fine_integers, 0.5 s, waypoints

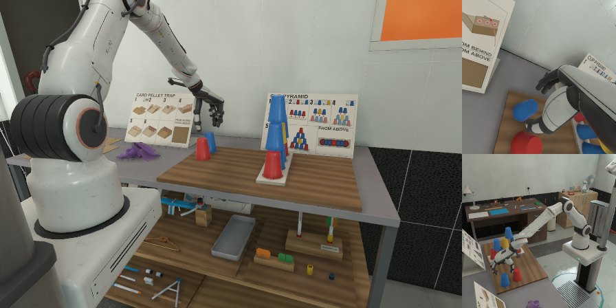R 800 -86 943, 0 0 -100, 85 -52 0, 90, tips 21 11 176, 34 122 178, 9 122 177, -14 57 94, -30 55 85. Base. Camera -339 -365 1214, 93 14 -34, 14 -99 -3
80007,-8634,94332,27429,15313,-58,8963,2146,1094,17648,3405,12167,17759,945,12207,17738,-1378,5675,9398,-2991,5520,8481,0,0,0

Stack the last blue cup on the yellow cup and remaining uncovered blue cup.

80007,-8634,90832,27433,15313,-54,6601,2151,2363,17649,3406,10828,17761,882,10999,17740,-1385,5725,9377,-2972,5573,8433,-12,9,0
